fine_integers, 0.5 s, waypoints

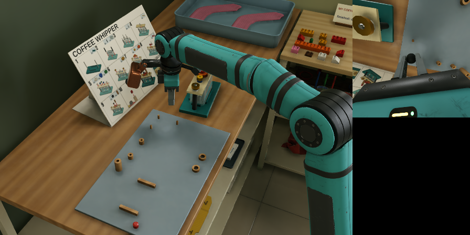R 576 -530 117, 0 0 -100, -14 99 0, 23. Camera 458 527 980, 7 -74 -67, -100 -10 1
57591,-53013,11712,-2131,31331,22,2257

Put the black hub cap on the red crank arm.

54345,-58170,15372,7537,30464,-55,0
